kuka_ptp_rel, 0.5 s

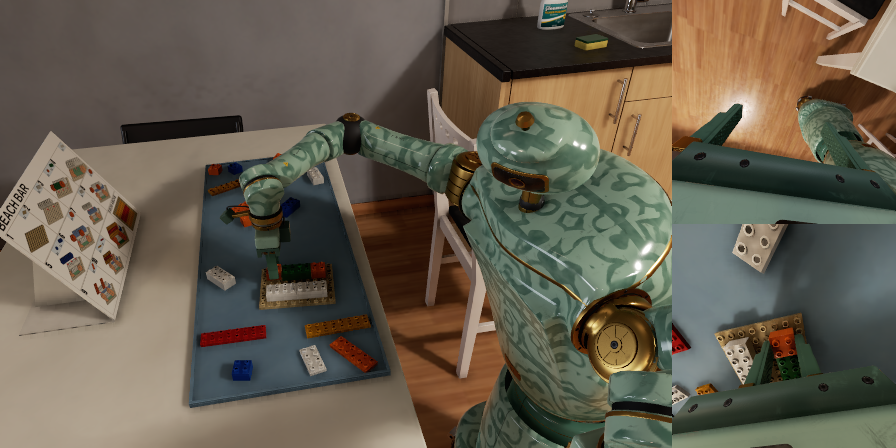R joints 122 57 -97 100 -120 109 18, 582 -317 40, -1 0 -100, -19 -98 0, 30. L joints 53 141 -23 126 163 -94 35, 352 433 194, 0 0 -100, 0 -100 0, 110. Torso joints 97. Base. Camera 657 638 792, -19 -81 -56, -97 26 -5

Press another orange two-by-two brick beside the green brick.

R: PTP_REL {A1 -0.28, A2 0.21, A3 0.07, A4 0.61, A5 -0.08, A6 -0.24, A7 0.52}
R: GRIP(20.2)
